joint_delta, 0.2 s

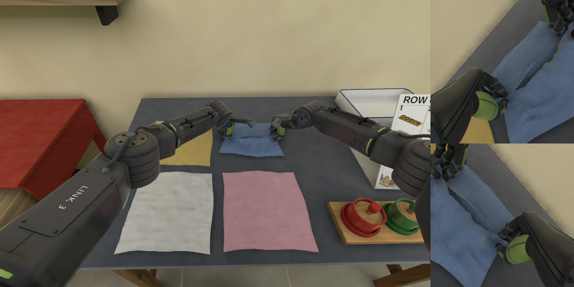R joints 76 34 -94 56 79 -37 11, 672 -245 14, 1 0 -100, 96 28 1, 0, tips 16 41 122, 21 55 125, 4 57 125, -13 52 122, -28 55 110. L joints 76 -8 -96 30 65 -43 37, 675 -53 14, 1 -1 -100, -97 25 -1, 4, tips 16 -44 121, 21 -59 124, 4 -66 124, -12 -60 122, -27 -62 109. Torso joints 405. Base. Head 0 46. Camera 104 -2 574, 69 0 -72, 0 -100 0

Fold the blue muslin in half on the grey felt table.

R503501501502500496500500t501511496i499490497m501495498r500499500l500499500 L503504501508500493503496t501493497i500508498m500505499r500501500l500501500 B500500500
